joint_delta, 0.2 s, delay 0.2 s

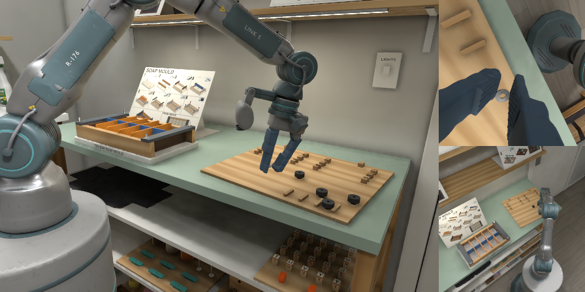R joints 58 33 89 1 70 -86, 322 -456 75, -11 19 -98, -46 86 22, 16. Torso joints 104. Base. Camera -398 -600 359, 89 34 -30, 35 -94 1

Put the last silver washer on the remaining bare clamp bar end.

R396430594529476589497 B500500500
